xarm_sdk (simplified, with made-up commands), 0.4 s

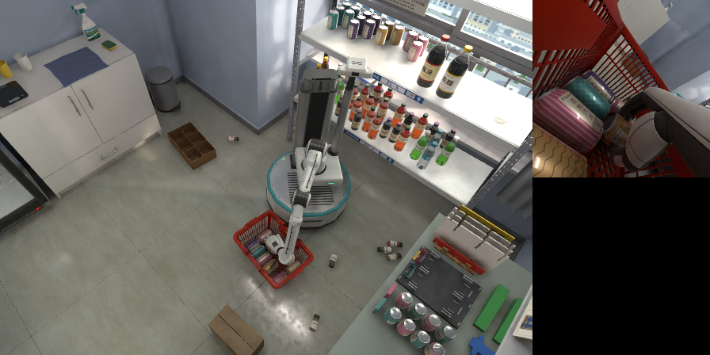R 439 -296 63, -35 6 -93, -77 -58 26, 60, tips 21 26 177, 34 106 178, 9 107 178, -14 58 82, -31 59 74. Base. Camera 1482 -395 2333, -59 3 -81, 4 100 1
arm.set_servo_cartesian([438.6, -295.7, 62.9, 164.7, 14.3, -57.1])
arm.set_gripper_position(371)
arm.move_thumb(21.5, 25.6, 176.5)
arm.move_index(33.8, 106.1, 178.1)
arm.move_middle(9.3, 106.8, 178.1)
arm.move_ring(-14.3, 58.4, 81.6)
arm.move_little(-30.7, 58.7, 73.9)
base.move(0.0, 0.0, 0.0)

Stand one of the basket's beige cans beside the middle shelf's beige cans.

arm.set_servo_cartesian([450.5, -291.1, 140.6, 164.5, 14.5, -57.3])
arm.set_gripper_position(278)
arm.move_thumb(22.7, 57.7, 169.5)
arm.move_index(31.7, 89.7, 175.2)
arm.move_middle(8.4, 90.6, 173.8)
arm.move_ring(-15.1, 61.7, 79.5)
arm.move_little(-30.6, 59.4, 72.3)
